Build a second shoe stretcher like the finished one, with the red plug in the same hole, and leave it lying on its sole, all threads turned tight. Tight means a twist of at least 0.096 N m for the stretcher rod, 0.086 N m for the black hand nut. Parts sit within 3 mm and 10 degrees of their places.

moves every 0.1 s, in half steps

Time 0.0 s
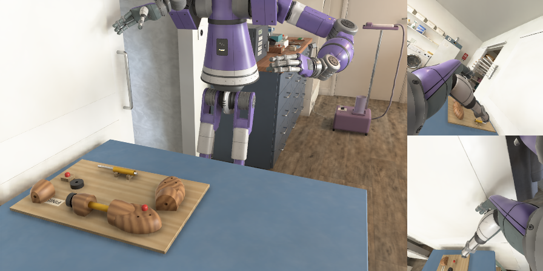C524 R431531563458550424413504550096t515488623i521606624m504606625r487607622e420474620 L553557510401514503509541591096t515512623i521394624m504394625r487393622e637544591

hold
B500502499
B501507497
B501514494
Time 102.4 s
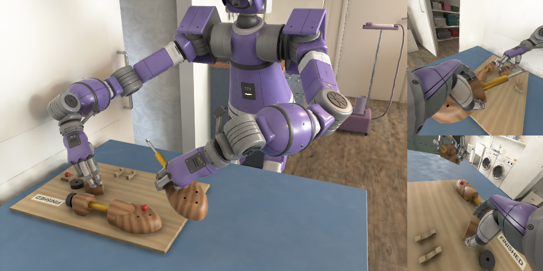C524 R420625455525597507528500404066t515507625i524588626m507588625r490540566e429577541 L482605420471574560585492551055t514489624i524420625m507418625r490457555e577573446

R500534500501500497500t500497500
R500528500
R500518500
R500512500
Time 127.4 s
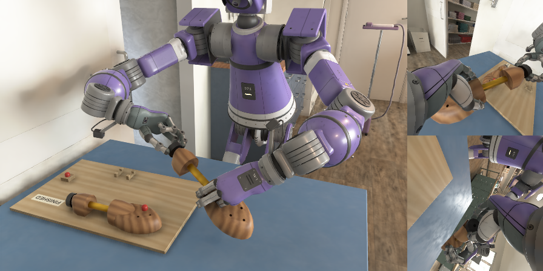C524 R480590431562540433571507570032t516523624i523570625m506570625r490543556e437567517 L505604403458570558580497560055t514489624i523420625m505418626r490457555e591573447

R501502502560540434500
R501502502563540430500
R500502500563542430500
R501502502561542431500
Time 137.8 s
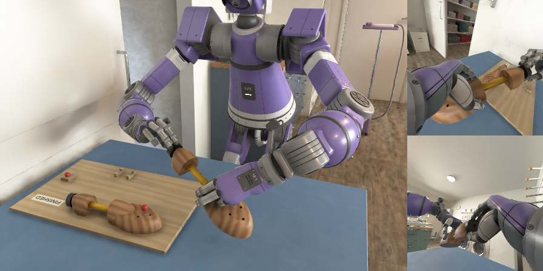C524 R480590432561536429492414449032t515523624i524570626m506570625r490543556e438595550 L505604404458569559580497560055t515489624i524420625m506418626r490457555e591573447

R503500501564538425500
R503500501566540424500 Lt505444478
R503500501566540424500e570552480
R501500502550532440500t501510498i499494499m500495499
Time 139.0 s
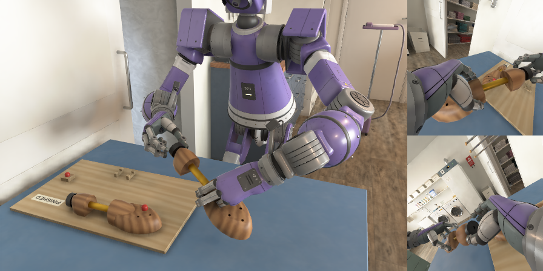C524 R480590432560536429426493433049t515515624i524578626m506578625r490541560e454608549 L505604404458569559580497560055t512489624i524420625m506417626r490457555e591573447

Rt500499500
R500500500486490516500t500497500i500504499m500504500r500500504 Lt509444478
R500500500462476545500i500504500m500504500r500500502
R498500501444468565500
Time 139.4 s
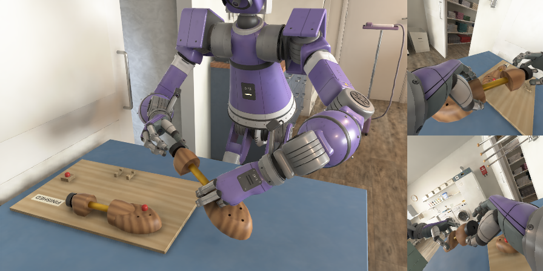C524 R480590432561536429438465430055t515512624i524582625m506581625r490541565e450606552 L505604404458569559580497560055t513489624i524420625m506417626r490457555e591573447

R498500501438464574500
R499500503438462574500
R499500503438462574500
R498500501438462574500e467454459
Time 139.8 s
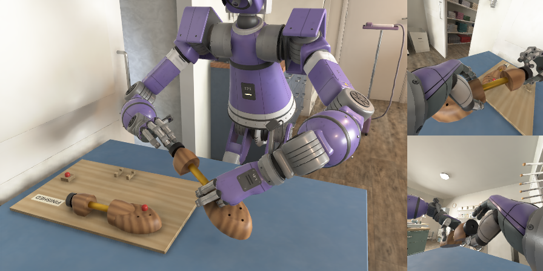C524 R480590432560536428492414450056t515511624i524583626m506582625r490540565e438595551 L505604404458569559580497560055t513489624i524420625m506417626r490457555e591573447

R500500500438460574500
R503500501439460573500
R501498502439462573500 Lt510444478
R501498502438462574500r500500501
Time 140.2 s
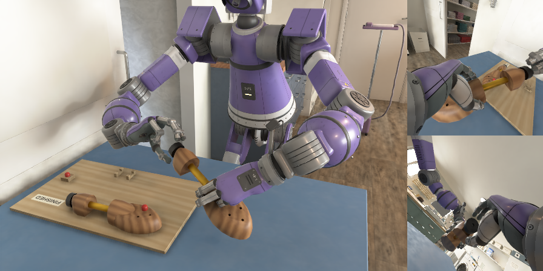C524 R480591432560536429550413499056t515511624i524583626m506582625r490540565e436587538 L505604404459569559580497560055t514489624i524420625m506418626r490457555e591573447

R500500500439462573500
R502498499439462576500
R503498501441462575500
R503498501439462573500
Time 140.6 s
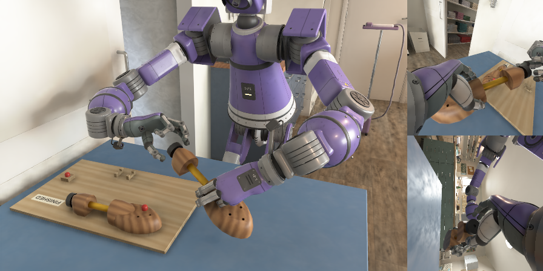C524 R480591432561536429579464549056t515511624i524583626m506582625r490540566e436577525 L505604404458569559580497560055t515489624i524420625m506418626r490457555e591573447

R500498500439464573500
R500498500439462573500
R500498500439462573500
R501498502439464576500
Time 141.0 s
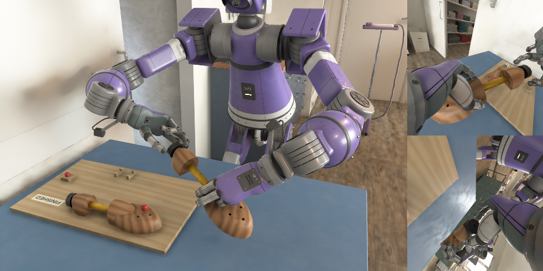C524 R480590432561535429562535571056t515511624i524583626m506582625r490540566e434567520 L505604404458569559580497560055t515489624i524420625m506418626r490457555e591573447

R501498502439464573500
R500498500439464573500
R500500500439464573500e478464518
R498500501439464573500 Lt506443478
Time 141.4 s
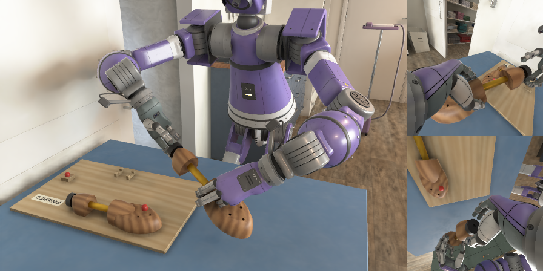C524 R480590432561536429508586550056t515511624i524583626m506582625r490540566e430559523 L505604404458569559580497560055t515489624i524420625m506418626r490457555e591573447

R499500503439464573500
R499498503439464573500
R500498500439464573500
R500500500438464574500
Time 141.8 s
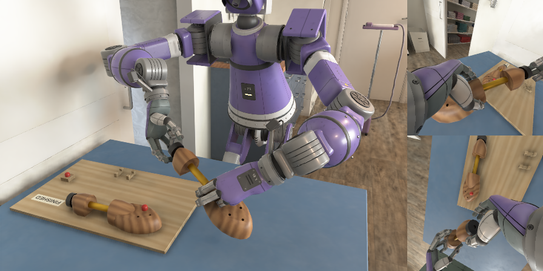C524 R480590432561536429456590508056t515511624i524583626m506582625r490540566e426556529 L505604404458569559580497560055t514489624i524420625m506418626r490457555e591573446

R500500500438464571500
R500498500452472556500
R498498501476488526500
R500500500
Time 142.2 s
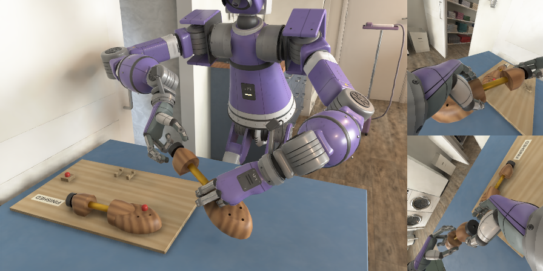C524 R480590433561536429428562469056t515511624i524583626m506582625r490540566e425558533 L505604404458569559580497560055t514489624i524420625m506418626r490457555e591573446

hold
hold
hold
R500500500500502500500t500503500i500498499m500497500
R503502501t500505500i500495499m500495500
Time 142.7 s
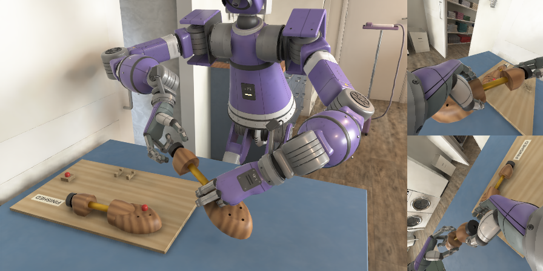C524 R480590432560536429428562470054t515512624i524581625m506580625r490540566e425559533 L505604404458569559580497560055t514489624i524420625m506418626r490457555e591573446

Rt500505500i500495500
Rt500505500i500495500m500495500
Rt500504500i500495500m500495500
Rt500504500i500495500m500495500
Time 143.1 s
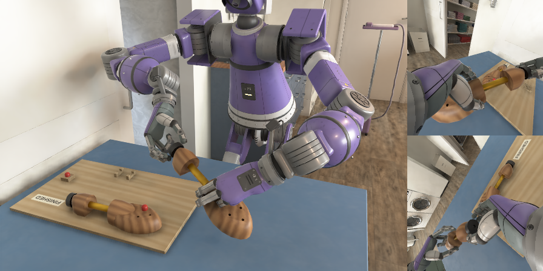C524 R480591433560536429428562470041t515518624i524575625m506574625r490540566e425559533 L505604404458569559580497560055t514489624i524420625m506418626r490457555e591573446

Rt500504500i500496500m500495500
Rt500504500i500496500m500495500
Rt500504500i500496500m500495500
Rt500499500i500496500m500501500
Ri500496500m500501500
Rt500506499i499499500m500497499r500500499
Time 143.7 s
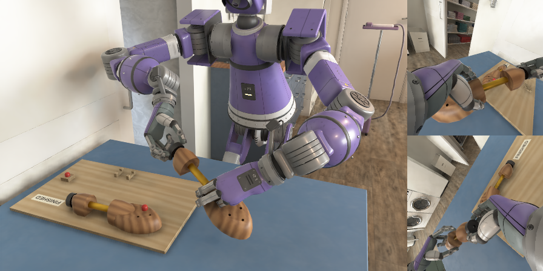C524 R480591433560536429428562470037t515519625i524569625m506571625r490540566e425559533 L505604404458569559580497560055t514489624i524420625m506418626r490457555e591573446

Rt501515497i499497499m500493498r500500497 Lt509443478
R500500500504504495500
R500500500526516470500t501514498i499495499m500493498r500500497
R500500500548530442500t501514498i499494499m500492498r500500497e507478477
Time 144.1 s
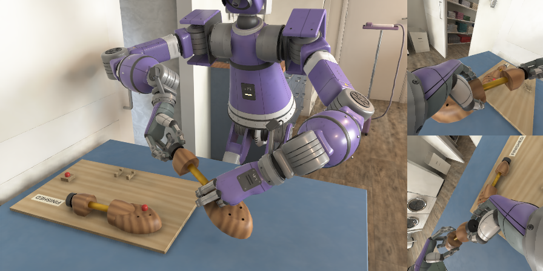C524 R480591433560536428433571480033t515522624i524570625m506570625r490540563e425558532 L505604404459569559580497560055t514489624i524420625m506418626r490457555e591573446

R500500500559536428500t501515497i499493498r500500497
R500500500561536427500t501517496i499492498m499490497r500500497
R500500500561536427500t502519496i499491498r500500497
R502498499561536424500t502520495m499489496
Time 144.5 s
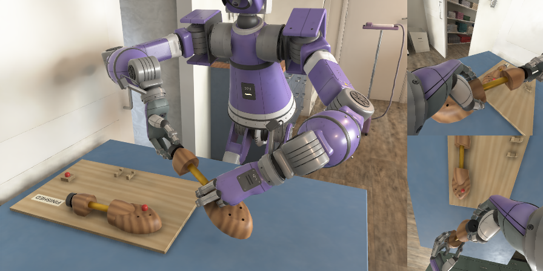C524 R480591432559536428482593532033t515522624i523569625m506570625r490541559e428557526 L505604404459569559580497560055t515489624i524420625m506418626r490457555e591573447

R503500501559536425500m500489496r500501497
R501500502561536424500
R500500500561536427500
R502500499561536427500r500501499
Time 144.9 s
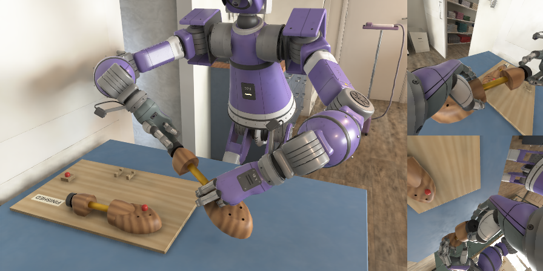C524 R480591432560536428543561567032t515522624i523569625m506570625r490542557e432562522 L505604404459569559580497560055t515489624i524420625m506418626r490457555e591573447

R503500501559536425500
R501500502559538425500
R500500500561538427500
R500500500559536428500
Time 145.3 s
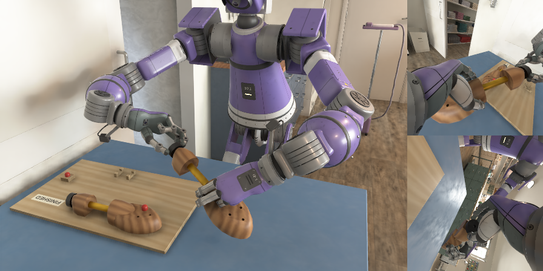C524 R480591432560536429576502565033t515522624i523569625m506570625r490542556e435571522 L505604404458569559580497560055t515489624i524420625m506418626r490457555e591573447

R500502500558536426500
R500502500559538425500
R501500502559538428500e496546554
R501500502559538428500
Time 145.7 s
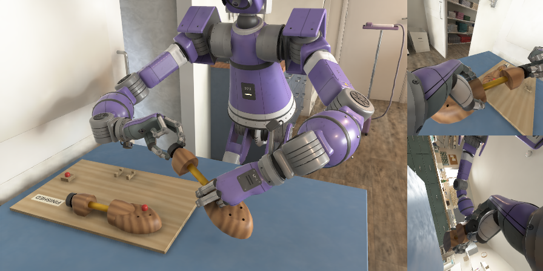C524 R480590432560536429572436528032t515522624i523569625m506570625r490542556e436582531 L505604403458569559580497560055t515489624i524420625m506418626r490457555e591573447

R503502501561538427500
R503502501561538427500
R502500503559538425500
R502500503559538428500
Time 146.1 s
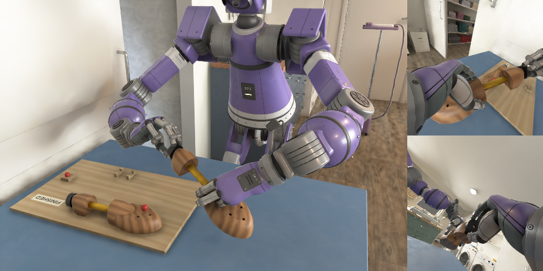C524 R480590432560536429519407469032t515522624i524569625m506570625r490542556e436591544 L505604404458569559580497560055t515489624i524420625m506418626r490457555e591573447

R504500502561538427500
R503500501561538427500
R503500501561538427500
R504500502559536428500
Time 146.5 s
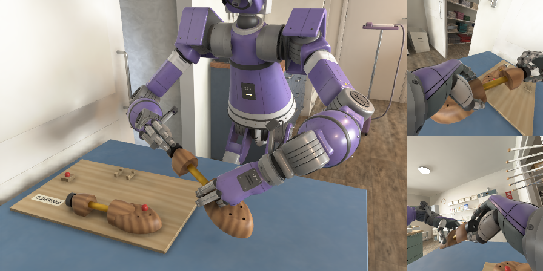C524 R480591432560536429458438434032t515522624i524569625m506570625r490542556e443601553 L505604404459569559580497560055t515489624i524420625m506418626r490457555e591573447

R504500502559536428500e574556489
R503498501558536431500t501515497i499494499m500492498r500501500
R503498501537524458500t500505499i500498499m500497499r500501500
Rt500499500i500501500m500501500r500499500
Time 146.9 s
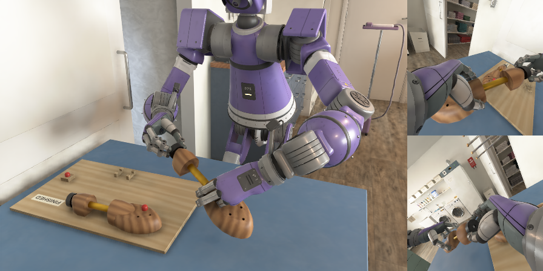C524 R480591432560536429426493434033t515522624i524569625m506570626r490543556e456610550 L505604404459569559580497560055t515489624i524420625m506418626r490457555e591573447

Rt500499500i500501500m500501500r500499500
Rt500498500i500502500m500502500
Rt500498500i500502500m500502500
Rt500495500i500506500m500506500r500500502
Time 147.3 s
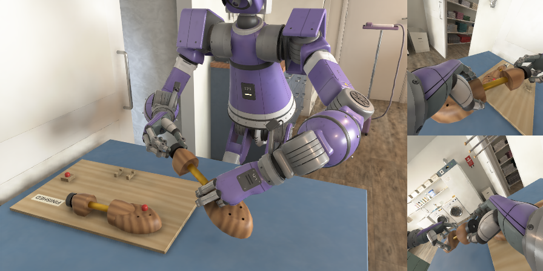C524 R480591432560536428425493434037t515520624i524571625m506572626r490542556e457610549 L505604404459569559580497560055t515489624i524420625m506418626r490457555e591573447

Ri500506500m500506500r500499505 Lt507443478
Ri500505500r500499505
Rr500499506
R500498500496498505500t500499500i500502500m500501500r500499505
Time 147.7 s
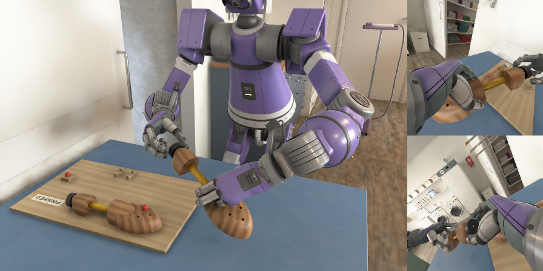C524 R480591432560536428425493434048t515515624i524578625m506578626r490541562e457610549 L505604404458569559580497560055t514489624i524420625m506418626r490457555e591573447

R500498500474484530500t500496500i500504500m500504500
R500500500452470558500i500504500r500500502
R499500503439464573500
R499500503436462575500r500500501
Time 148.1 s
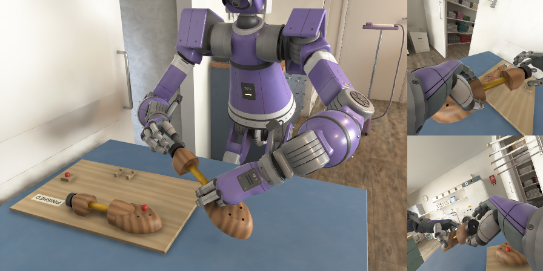C524 R481591432560536428443456430055t515512624i524582625m506582626r490540565e448604554 L505604404458569559580497560055t514489624i524420625m506418626r490457555e591573447

R498500501438462574500
R498502501439462573500e452442464
R498502501439462576500
R501502502441462575500
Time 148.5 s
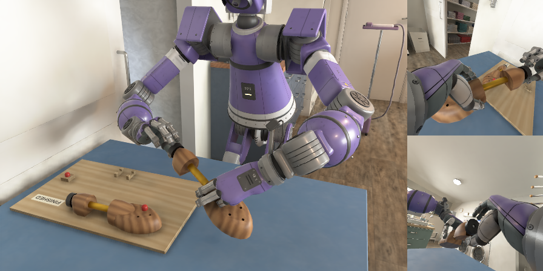C524 R480591432560536428500410456056t515511624i524582625m506582626r490540566e437592547 L505604404458569559580497560055t514489624i524420625m506418626r490457555e591573447

R500500500441462572500
R500498500442462574500
R502498499441464575500
R502498499439464573500
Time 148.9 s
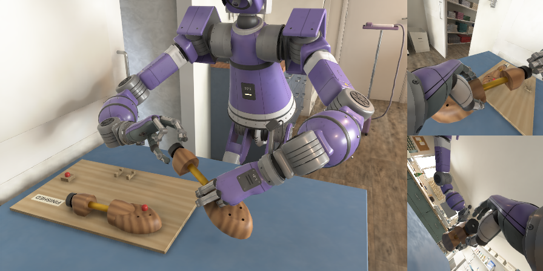C524 R480591432560536428556418506056t515511624i524582625m506582626r490540566e435583533 L505604404459569559580497560055t514489624i524420625m506418626r490457555e591573447

R500498500439462576500
R501500502442462574500
R501498502442464574500
R500498500441462575500
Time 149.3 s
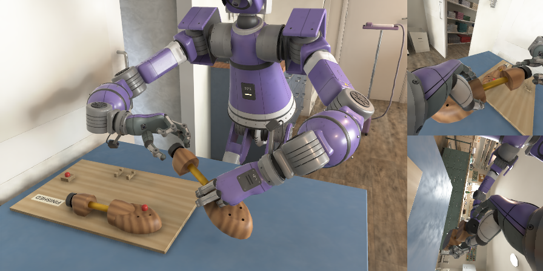C524 R480591432560535428580482558056t515511624i524582625m506582626r490540566e435573523 L505604404459569559580497560055t514489624i524420625m506418626r490457555e591573447

R500498500442464574500
R502498499441464575500
R500500500439462576500
R498500501441462575500
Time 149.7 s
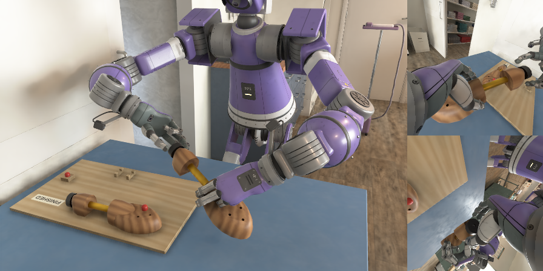C524 R480591432560536428557544569056t515511624i524582625m506582626r490540566e433563521 L505604404458569559580497560055t514489624i524420625m506418626r490457555e591573447

R500498500439464573500
R501498502439464573500e479466520
R501500502439464573500
R498500501441464575500
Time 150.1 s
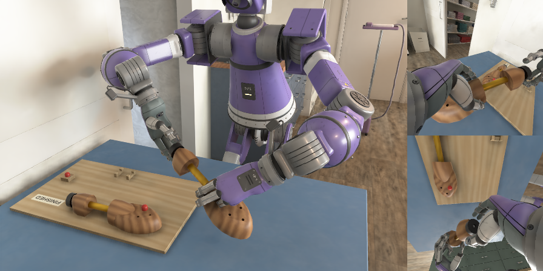C524 R480591432560536429493592539056t515511624i524582625m506582626r490540566e428556525 L505604404458569559580497560055t514489624i524420625m506418626r490457555e591573447

R498500501441464575500
R500498500439464573500
R500498500439464573500
R500500500444468568500
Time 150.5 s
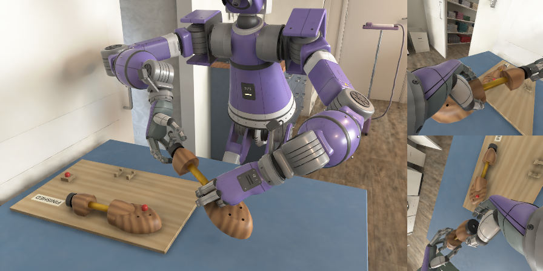C524 R480591432560536429439578488056t515511624i524582625m506582626r490540566e426556531 L505604404458569559580497560055t514489624i524420625m506418626r490457555e591573447

R500500500464480541500
R500498500486494516500
R500498500497500502500
R500500500
